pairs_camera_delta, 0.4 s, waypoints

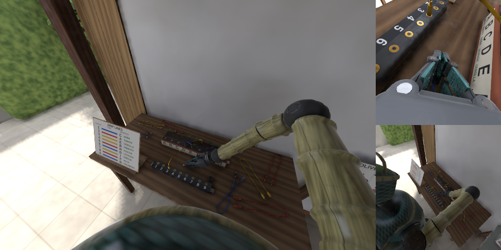R 16 287 917, -76 39 52, 17 -66 74, 4. Base. Head 23 42. Camera 858, 0 -75 -66

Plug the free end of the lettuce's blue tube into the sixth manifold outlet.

position x=+0 y=+1 z=+2 rotation rx=+0.1 ry=+0.0 rz=+0.0 grip=-3 | base forward=+0 left=+0 turn_left=+0.0
